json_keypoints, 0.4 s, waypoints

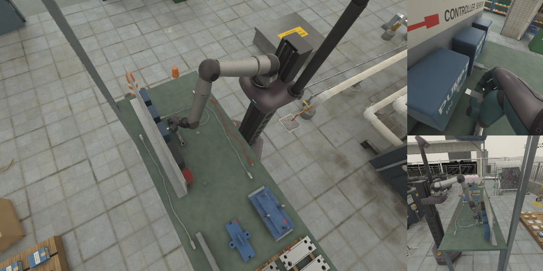R 603 -118 41, 43 -3 -90, 1 -100 4, 4, tips 19 33 106, 18 59 108, 7 45 63, -10 43 55, -22 42 51. Base. Camera 763 498 1227, -25 -36 -90, -87 49 5
{"arm": {"points": [551.5, -114.8, 149.2, 602.5, -106.1, 40.2, 602.9, -130.3, 41.1], "thumb": [19.5, 33.1, 106.2], "index": [18.1, 59.2, 108.2], "middle": [6.7, 45.4, 62.6], "ring": [-9.9, 43.1, 55.4], "little": [-22.4, 42.3, 50.7]}, "base": [0.0, 0.0, 0.000]}

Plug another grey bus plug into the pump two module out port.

{"arm": {"points": [563.2, -117.8, 149.6, 612.3, -109.1, 40.0, 613.6, -129.1, 40.8], "thumb": [19.0, 40.1, 102.3], "index": [19.6, 50.9, 103.3], "middle": [6.7, 45.4, 62.7], "ring": [-10.1, 43.4, 56.0], "little": [-22.1, 42.3, 50.9]}}
